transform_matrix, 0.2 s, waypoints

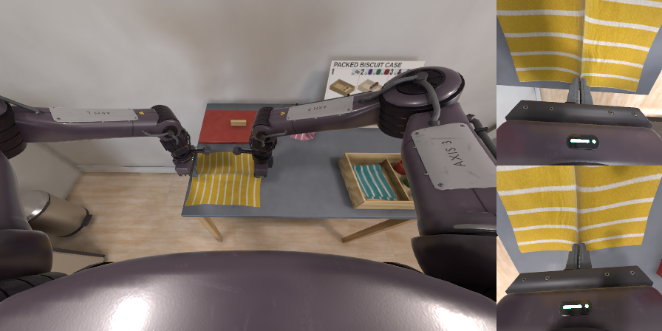R 480 -40 27, 0 4 -100, 100 -2 0, 2. L 485 225 27, 0 -4 -100, -100 2 -1, 2. Base. Head 0 56. Camera 129 2 623, 55 0 -83, 0 -100 0
right matrix: 0.017 1.000 0.002 0.480 0.999 -0.018 0.040 -0.040 0.040 0.001 -0.999 0.027; gripper: 0.002
left matrix: -0.019 -1.000 0.004 0.485 -0.999 0.018 -0.040 0.225 0.040 -0.005 -0.999 0.027; gripper: 0.002
base: 0.000 0.000 0.000
head: 0.001 0.978

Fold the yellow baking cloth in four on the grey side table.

right matrix: 0.017 1.000 0.000 0.479 0.999 -0.017 0.039 -0.041 0.039 0.000 -0.999 0.048; gripper: 0.003
left matrix: -0.019 -1.000 0.003 0.483 -0.999 0.019 -0.038 0.224 0.038 -0.004 -0.999 0.047; gripper: 0.003
